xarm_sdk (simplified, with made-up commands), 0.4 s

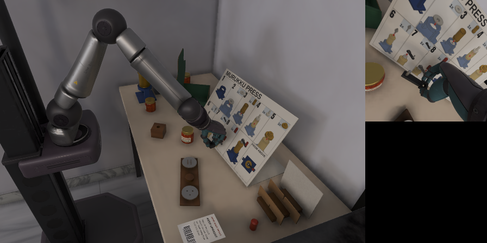R 576 -148 68, 1 0 -100, 99 14 1, 18, tips 15 30 124, 24 63 125, 6 63 125, -10 42 56, -22 42 51. Base. Camera 213 -826 731, 27 76 -59, 94 -33 1
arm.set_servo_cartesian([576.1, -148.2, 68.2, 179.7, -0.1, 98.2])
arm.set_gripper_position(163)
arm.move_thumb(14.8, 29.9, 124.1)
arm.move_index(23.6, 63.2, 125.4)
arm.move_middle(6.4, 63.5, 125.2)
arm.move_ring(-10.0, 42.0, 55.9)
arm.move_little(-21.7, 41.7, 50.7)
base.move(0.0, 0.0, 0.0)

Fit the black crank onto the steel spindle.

arm.set_servo_cartesian([575.8, -148.6, 111.7, 179.7, -0.1, 98.2])
arm.set_gripper_position(31)
arm.move_thumb(16.9, 50.6, 117.2)
arm.move_index(21.7, 52.6, 121.4)
arm.move_middle(5.3, 53.0, 121.2)
arm.move_ring(-10.6, 42.6, 55.6)
arm.move_little(-21.2, 41.3, 51.5)
base.move(0.1, 0.0, 0.0)
